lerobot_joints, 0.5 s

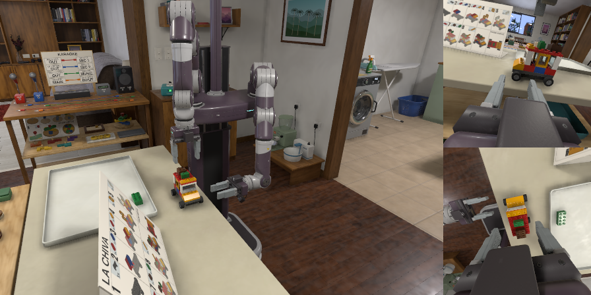R joints 27 15 28 127 1 9 -26, 292 -305 196, 1 0 -100, -3 -100 0, 76. L joints -31 90 52 28 -60 -85 8, 327 -194 30, -1 -100 1, -100 1 -1, 50. Torso joints 793. Base. Camera 1192 -638 662, -80 43 -41, 47 88 1
{"right_j1.pos": 26.6, "right_j2.pos": 15.0, "right_j3.pos": 28.2, "right_j4.pos": 127.0, "right_j5.pos": 0.7, "right_j6.pos": 9.1, "right_j7.pos": -25.8, "right_grip.pos": 81, "left_j1.pos": -30.8, "left_j2.pos": 89.7, "left_j3.pos": 52.3, "left_j4.pos": 27.7, "left_j5.pos": -59.9, "left_j6.pos": -85.2, "left_j7.pos": 8.4, "left_grip.pos": 53, "t1.pos": 792.6, "forward.pos": 0.0, "left.pos": 0.0, "turn_left.pos": 0.0}

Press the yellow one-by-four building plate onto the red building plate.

{"right_j1.pos": 26.5, "right_j2.pos": 8.4, "right_j3.pos": 25.5, "right_j4.pos": 128.0, "right_j5.pos": 0.3, "right_j6.pos": 17.9, "right_j7.pos": -25.3, "right_grip.pos": 81, "left_j1.pos": -24.8, "left_j2.pos": 83.6, "left_j3.pos": 57.8, "left_j4.pos": 31.7, "left_j5.pos": -65.9, "left_j6.pos": -87.7, "left_j7.pos": 5.9, "left_grip.pos": 53, "t1.pos": 788.9, "forward.pos": 0.0, "left.pos": 0.0, "turn_left.pos": 0.0}
